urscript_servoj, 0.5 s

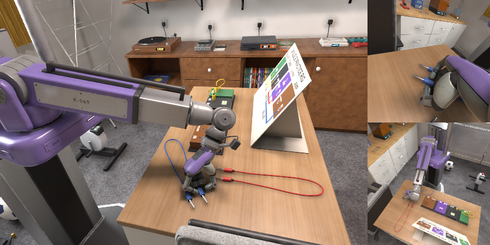R joints -20 75 122 -30 -103 162, 575 69 2, 24 -23 -94, -70 -71 0, 7, tips 18 29 104, 18 66 105, 6 36 87, -9 31 78, -18 32 70. Torso joints 660. Base. Camera 767 -348 550, -40 74 -54, 90 43 -9
servoj([-0.3564, 1.3149, 0.122, -0.5298, -1.8027, 2.8301])
rq_move(235)
set_thumb([0.018, 0.029, 0.104])
set_index([0.018, 0.066, 0.105])
set_middle([0.006, 0.036, 0.087])
set_ring([-0.009, 0.031, 0.078])
set_little([-0.018, 0.032, 0.070])
set_torso([0.660])
set_base([0.000, 0.000, 0.0000])

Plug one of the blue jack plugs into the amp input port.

servoj([-0.3562, 1.2992, 0.124, -0.5278, -1.7879, 2.8378])
rq_move(251)
set_thumb([0.017, 0.034, 0.104])
set_index([0.018, 0.062, 0.104])
set_ring([-0.009, 0.032, 0.077])
set_little([-0.018, 0.033, 0.070])
